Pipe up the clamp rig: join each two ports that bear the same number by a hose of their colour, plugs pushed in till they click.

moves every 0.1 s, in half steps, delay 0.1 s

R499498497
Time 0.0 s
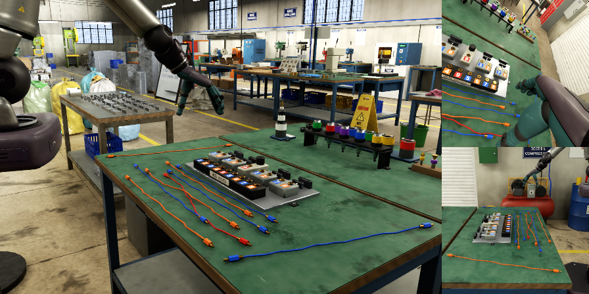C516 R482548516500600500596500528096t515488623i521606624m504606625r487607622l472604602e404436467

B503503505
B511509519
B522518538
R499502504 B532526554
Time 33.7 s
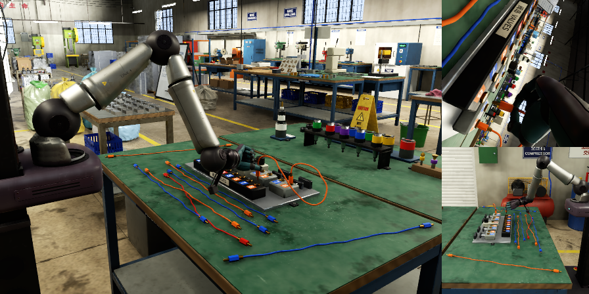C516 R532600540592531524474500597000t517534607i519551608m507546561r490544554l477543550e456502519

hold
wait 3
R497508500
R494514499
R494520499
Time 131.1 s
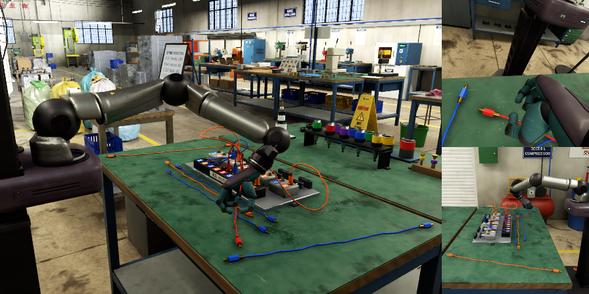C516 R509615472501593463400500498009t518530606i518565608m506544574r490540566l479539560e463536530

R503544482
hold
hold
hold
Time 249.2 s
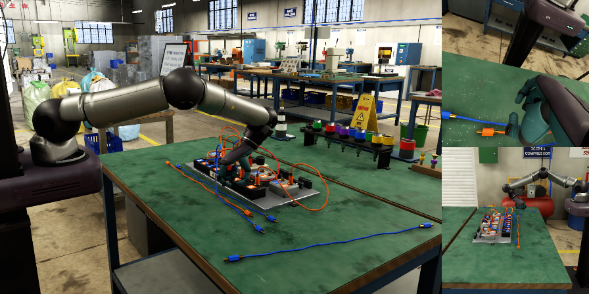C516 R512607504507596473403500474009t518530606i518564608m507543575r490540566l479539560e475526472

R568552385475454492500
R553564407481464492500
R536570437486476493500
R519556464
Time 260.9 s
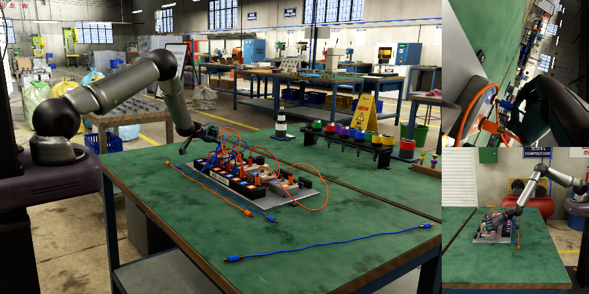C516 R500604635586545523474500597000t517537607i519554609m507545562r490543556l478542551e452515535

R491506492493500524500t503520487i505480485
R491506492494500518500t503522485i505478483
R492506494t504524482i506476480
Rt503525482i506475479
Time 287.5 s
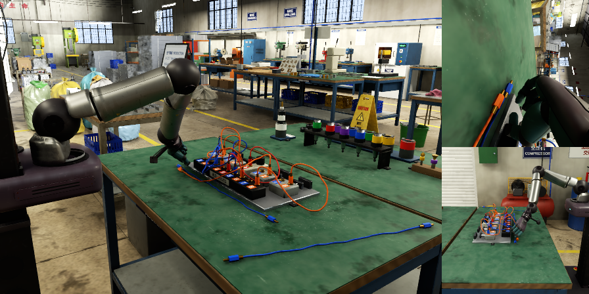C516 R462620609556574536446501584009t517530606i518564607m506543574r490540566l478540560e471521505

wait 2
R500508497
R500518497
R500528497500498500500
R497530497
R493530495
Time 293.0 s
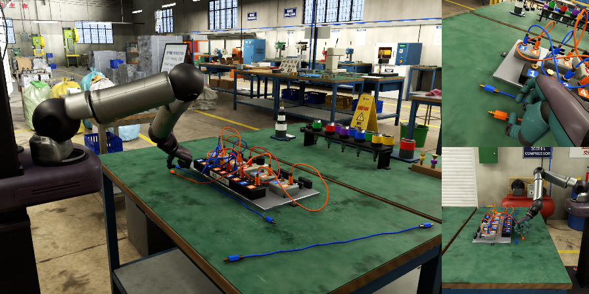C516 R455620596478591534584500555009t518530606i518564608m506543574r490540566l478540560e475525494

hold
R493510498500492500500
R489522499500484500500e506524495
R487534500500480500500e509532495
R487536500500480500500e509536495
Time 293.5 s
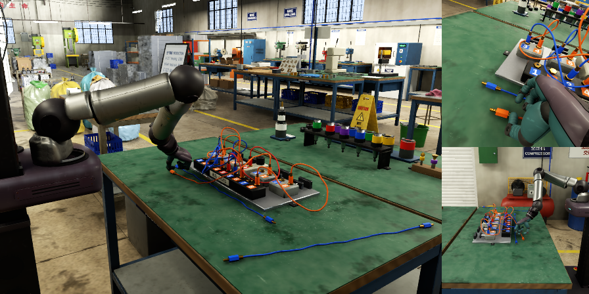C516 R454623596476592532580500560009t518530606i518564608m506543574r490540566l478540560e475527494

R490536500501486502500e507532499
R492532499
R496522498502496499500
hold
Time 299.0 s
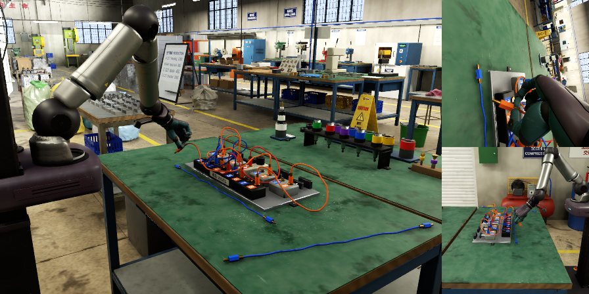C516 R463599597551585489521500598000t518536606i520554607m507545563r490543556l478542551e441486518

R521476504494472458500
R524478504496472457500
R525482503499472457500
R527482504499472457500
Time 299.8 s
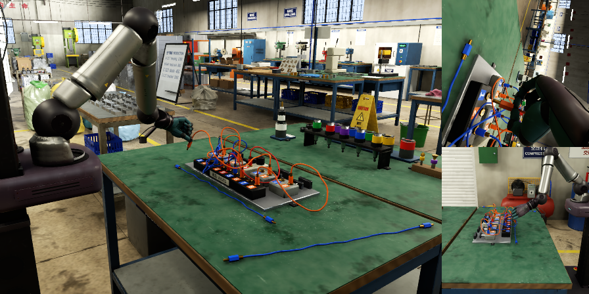C516 R473592600584553508490500600000t518536606i520554607m507545563r490543556l478542551e443488519

R539498507507472458500
R549512509510474461500
R559530512507480471500
R560544513
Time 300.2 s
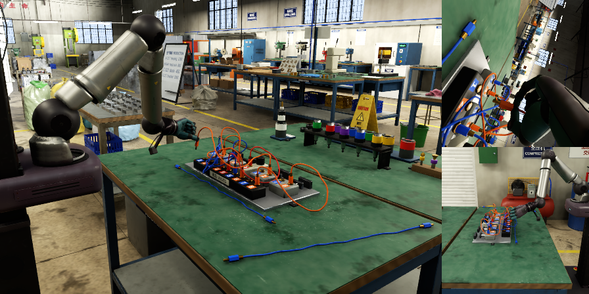C516 R480592602591534522477500597000t518536606i520554607m507545563r490543556l478542551e449494521

R550542511
R536534506
R524524504
R517518502
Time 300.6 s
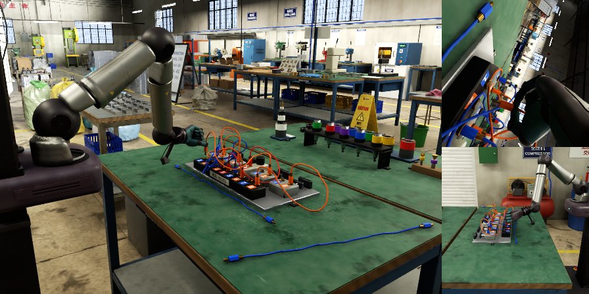C516 R487598604592531524474500597000t518536606i520554607m507545563r490543556l478542551e453501523

R511512501
hold
hold
hold
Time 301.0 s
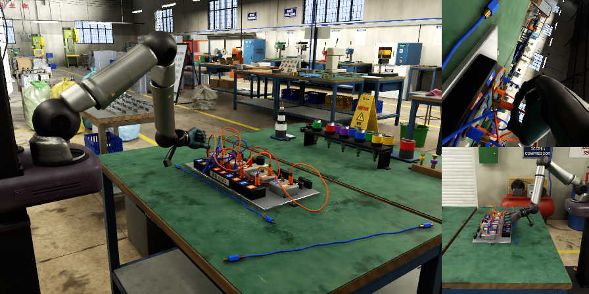C516 R488600604592531524474500597000t518536606i520554607m507545563r490543556l478542551e454503523

R500498497
Re508504494
hold
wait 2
R511504491
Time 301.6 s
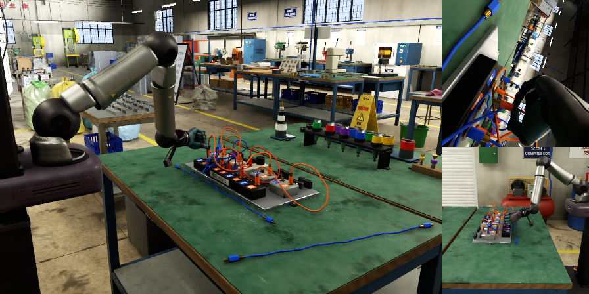C516 R488600604592531524474500597000t518536606i520554607m507545563r490543556l478542551e455503522

R521510485
R523516484
R517516489
R506514495
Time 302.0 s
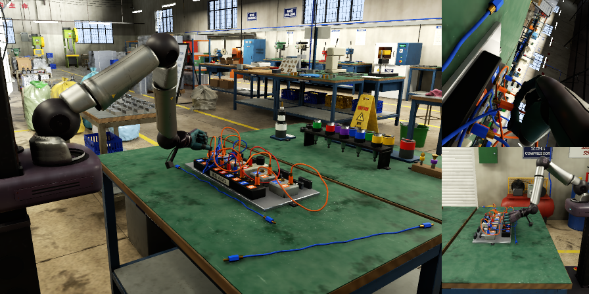C516 R491601603592531524474500597000t518536606i520554607m507545563r490543556l478542551e456504522

R500512497
R498508494
R496506493500498503500
R497504490
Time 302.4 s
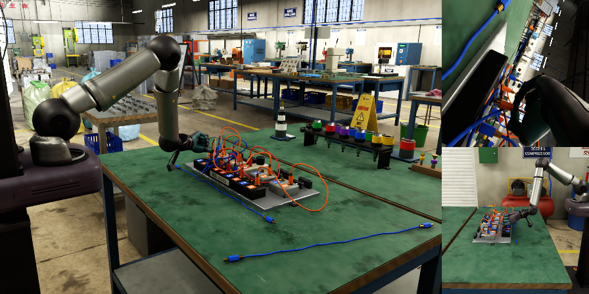C516 R491604603592531524474500597000t517537606i520554607m507545563r490543556l478542551e457506522

R497506487498500504500
R496506485498500504500t502514492i502487492
R496508485498500504500t502517490i502484489
Rt503519488i504482488
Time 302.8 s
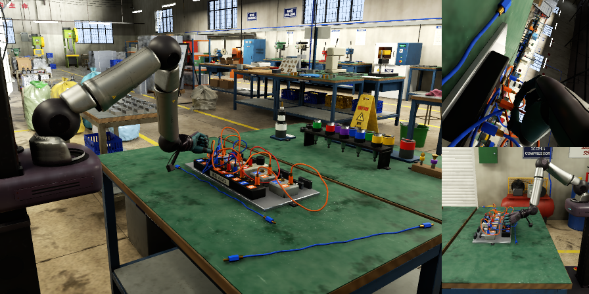C516 R491604601591533525474500597000t517537606i519554607m507545563r490543556l478542551e457506521

Rt503521486i504480486
Rt503523484i505478483
Rt504524483i506477482
Ri506477481
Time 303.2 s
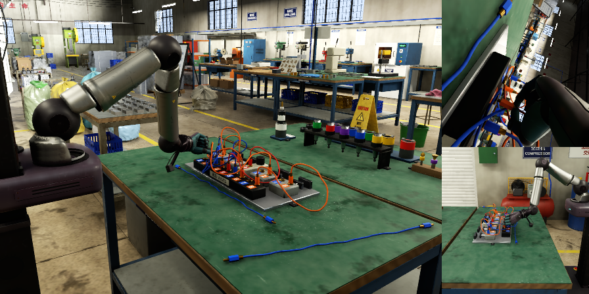C516 R491605601591534525474500596000t518537606i519554608m507545563r490543556l478542551e458506521

Rt504524482
Rt504525481i506476480
R496506495t504526480i506475479
R496510495
R495516494
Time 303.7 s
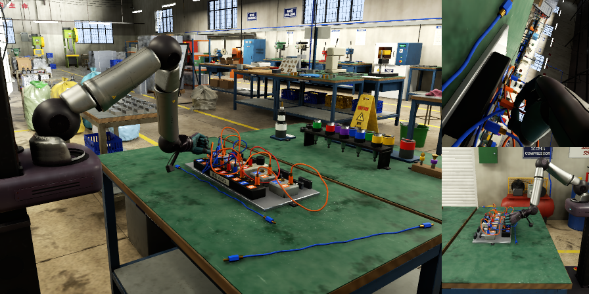C516 R491605601591533525474500596000t517538606i519554608m507545563r490543556l478542551e458506521

R496520493
R498522491
R497526490
R495528491
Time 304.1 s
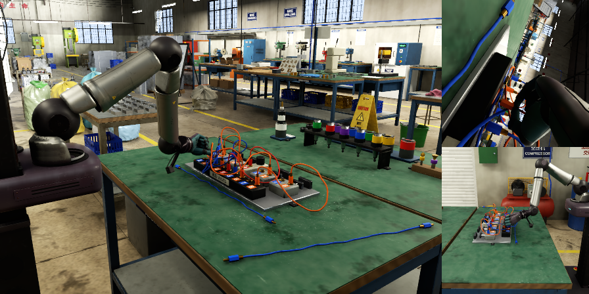C516 R491606600591533525474499596000t517538606i519554608m507545563r490543556l478542551e458507521

R495530491
R497524490
R500526490
R501526492
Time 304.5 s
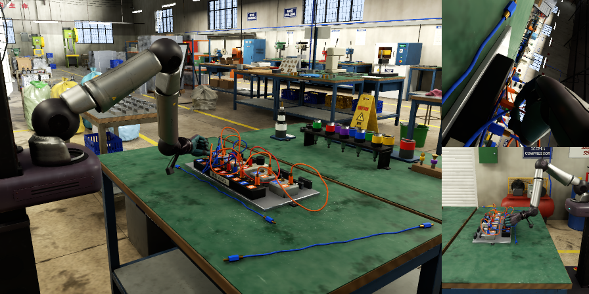C516 R490607600591532525474499596000t517538606i519555608m507545563r490543556l478542551e458508522

R501526494
hold
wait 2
R499520496t505523483i506477482
R497512497t503512493i503488491m500499504r500500503l501499503
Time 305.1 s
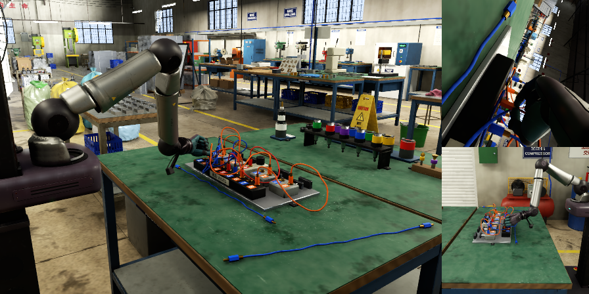C516 R490607601591532525474499596000t517538606i519554608m507545563r490543556l478542551e458508522

R497504500t501498500i500504498m500497507r500498505l501498507
R497498500t500492501i499510500m500499506r500497508l500498505
R496496501t501490501i499510500r500498506
Rt501490502i499509501m500500502r500499505l500500502
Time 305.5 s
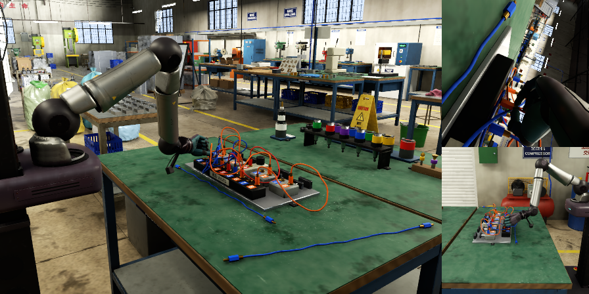C516 R490607601591534525474500596006t517532606i518563608m507543570r490540564l478540557e458507522

Rt500497500i499502500m499500505r500500502
Ri500499500r500500501
Rt500502499m500501503l500500501
Rt500501500
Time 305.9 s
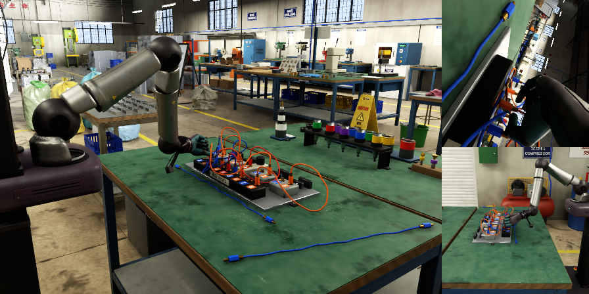C516 R490606601591534525474500596009t518529606i518565608m506543574r490540566l478540559e457507522

R497498497
R482492494e499496496
R464484488501500502500l501499501
R448472483
R438460478
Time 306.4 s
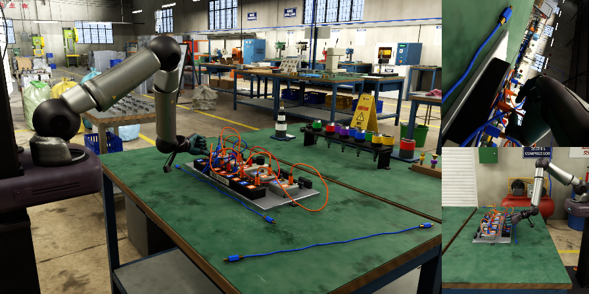C516 R486605600591534525474500596009t518530607i518564608m506544574r490540566l479539560e456505521

R427442467498498504500
R421428451498494510500e458414455
R423426428494486521500e457398416
R435434408491480530500
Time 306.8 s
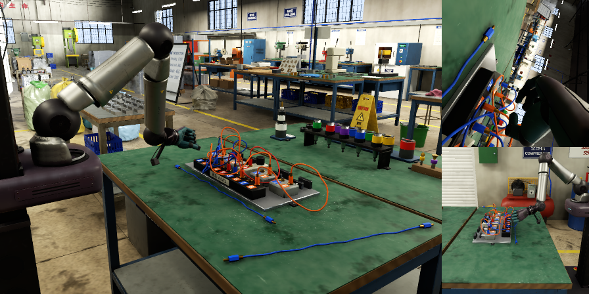C516 R474595594588539527471500596009t517530607i518564608m506544574r490540566l479539560e450493516

R452446397486474537500
R464458393483470540500
R479472396480468539500
R493484403481466536500
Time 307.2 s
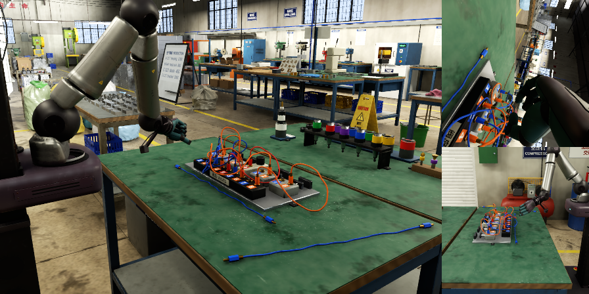C516 R467588580574557536457499590009t517530607i518564608m506544574r490540566l479539560e444479494

R510494417481470531500
R521502434483472524500
R528506446484476518500
R534506454487478516500
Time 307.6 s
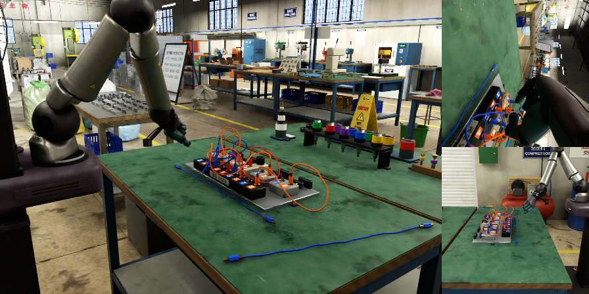C516 R467589569558571541443499582009t517530607i518564608m506544574r490540566l479539560e450485468

R540502457487480513500e582710304
R544500459489480512500e563718334
R543500457489478512500e539696380
R543506455486472517500e525672420
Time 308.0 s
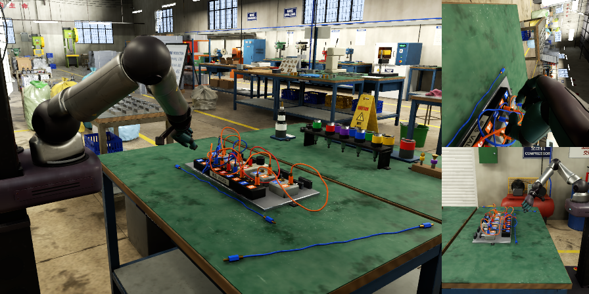C516 R473590563548577542434501576009t517530607i518564608m506544574r490540566l479539560e461516441

R547510446482464520500
R550514441478460521500
R553514439475458520500
R552514437472456520500
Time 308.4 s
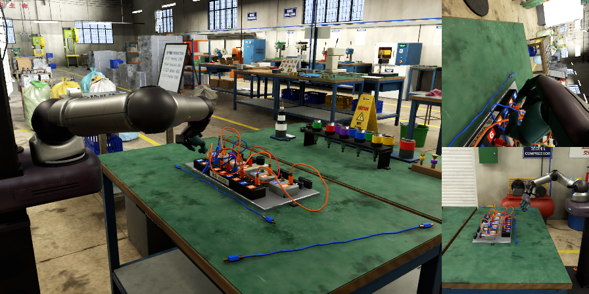C516 R481592554532585541421500562009t517530607i518564608m506544574r490540566l479539560e463535435

R553514438472456520500
R555514437470456517500
R555516437470458514500
R555516437469458513500
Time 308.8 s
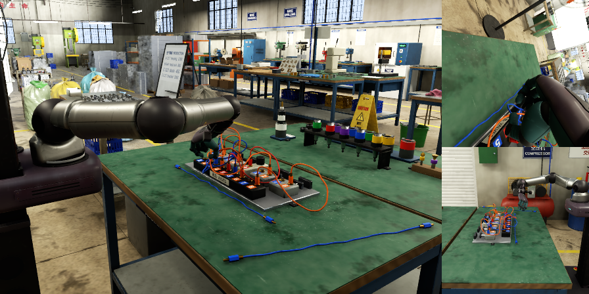C516 R489595544515593534409500542009t517530607i518564608m506544574r490540566l479539560e467538441

R556516439468458511500e531494570
R556516439465458508500e531490576
R556516439464458506500e530490581
R556514439464458504500e527490581
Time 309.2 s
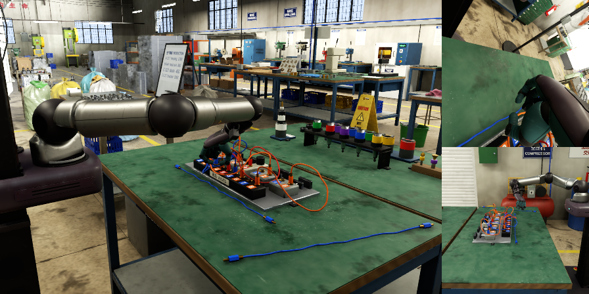C516 R497598534504598520402499521009t517530607i518564608m506544574r490540566l479539560e472538451

R556514439464458504500e523486582
R559516439464458501500e521476589
R559518439465458498500e516462593
R563522441465458495500e512464594
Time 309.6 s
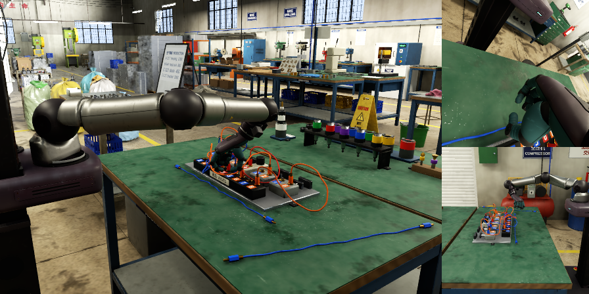C516 R506601524499600503400499498009t517530607i518564608m506544574r490540566l479539560e475535463

R564524442465458492500
R565526444465458492500
R568530444466458489500
R568532444467456488500
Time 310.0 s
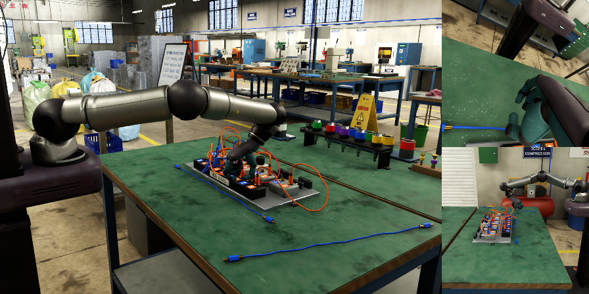C516 R515605516502599488402499479009t517530607i518564608m506544574r490540566l479539560e477533473

R568532444467456485500
R568536444467456485500
R567544446468458483500
R555558457475466485500
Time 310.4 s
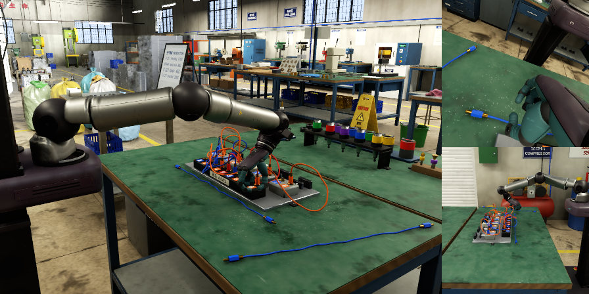C516 R527612505513595472411499455009t517530607i518564608m506544574r490540566l479539560e478536484

R540566470483476488500
R524554483490486490500
hold
R503514497497496497500
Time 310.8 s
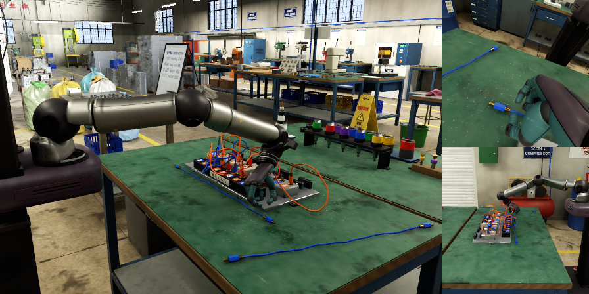C516 R532620501521592466416500446009t517530607i518564608m506544574r490540566l479539560e478541488

R499504498
hold
hold
hold
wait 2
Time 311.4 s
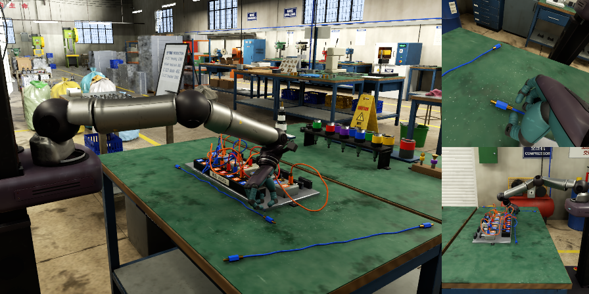C516 R532621501522592466416500445009t517530607i518564608m506544574r490540566l479539560e478541488

R497498500
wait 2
R496516485500496500500e503512487
R494534474499494498500
R494546471499494498500
R495544478499494498500
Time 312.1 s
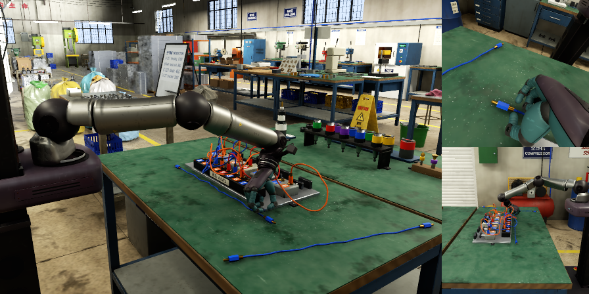C516 R532625498523591466417500444009t517530607i518564608m506544574r490540566l479539560e478543485

R497530490
hold
hold
hold
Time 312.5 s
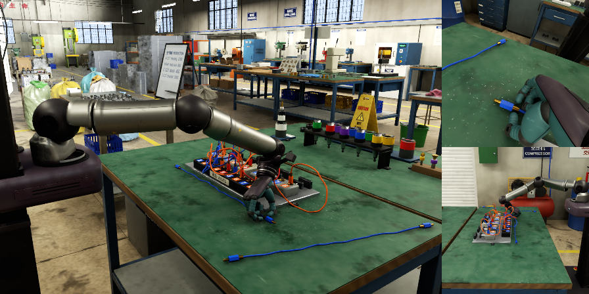C516 R532628497524591466418500442009t518530606i518564607m506544574r490540566l479539560e478544485

hold
Rt500505500i501495500
hold
R499500498
Ri500495500
hold
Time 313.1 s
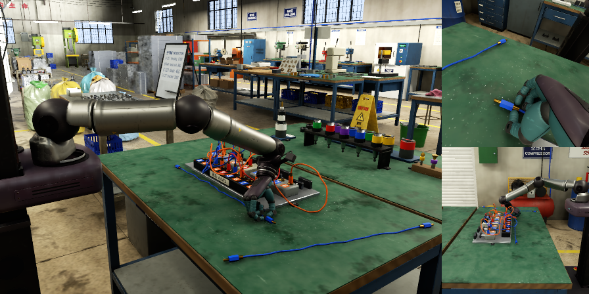C516 R532628497524591467418500442002t518534606i519559607m506544575r490540566l479539560e478544485

Rt499501500i500496500
Rt499498500i500499500
Rt500501499i501498499m500500498r500500499l500501499
Rt500502498m500500497r500500497l500500497
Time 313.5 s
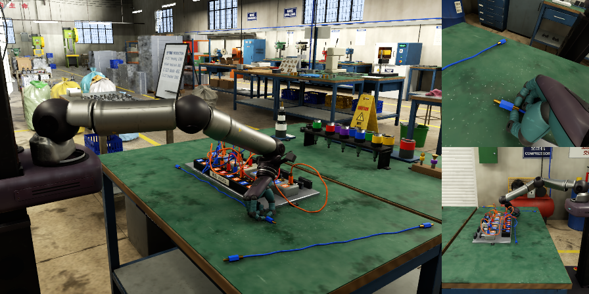C516 R532628497524591466418500442001t518534606i519556608m506544574r490540566l479539560e478544485

Rt500504499i500497499m500500497
Rt500503499m500500497r500500497l501500497
Rt500502500i500498500m500500497r500500497
Ri500498499m500500497l500501498
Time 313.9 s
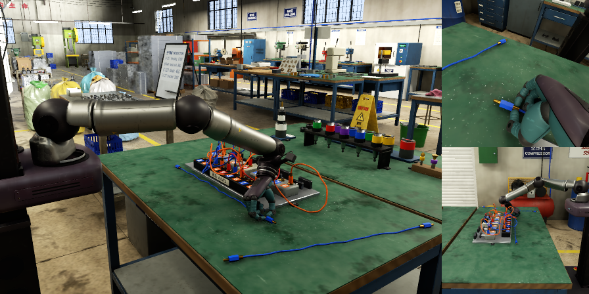C516 R532628497524591466418500442000t518535606i519556608m507544571r490540562l479539556e478544485

Rr500501498
Rt500502499
R497498500t500503499i500497499m500500499
R497492500t500504499m500500498r499501499l500501499
